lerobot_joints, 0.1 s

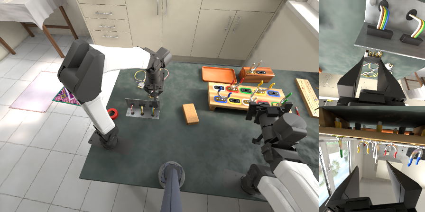R joints 6 -54 171 -20 95 -17, 348 -298 889, 99 1 -12, -5 95 -30, 75. L joints 25 3 116 45 102 35, 345 178 818, 33 7 -94, -20 98 0, 40. Camera -92 21 1393, 53 16 -83, 29 -96 0
{"right_j1.pos": 6.0, "right_j2.pos": -54.1, "right_j3.pos": 171.4, "right_j4.pos": -20.1, "right_j5.pos": 95.3, "right_j6.pos": -16.8, "right_grip.pos": 100, "left_j1.pos": 25.0, "left_j2.pos": 2.7, "left_j3.pos": 115.9, "left_j4.pos": 45.3, "left_j5.pos": 101.8, "left_j6.pos": 34.8, "left_grip.pos": 53}

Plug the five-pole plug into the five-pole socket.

{"right_j1.pos": 6.0, "right_j2.pos": -54.1, "right_j3.pos": 171.4, "right_j4.pos": -20.1, "right_j5.pos": 95.3, "right_j6.pos": -16.8, "right_grip.pos": 100, "left_j1.pos": 26.4, "left_j2.pos": 1.4, "left_j3.pos": 117.3, "left_j4.pos": 45.5, "left_j5.pos": 101.8, "left_j6.pos": 36.1, "left_grip.pos": 47}
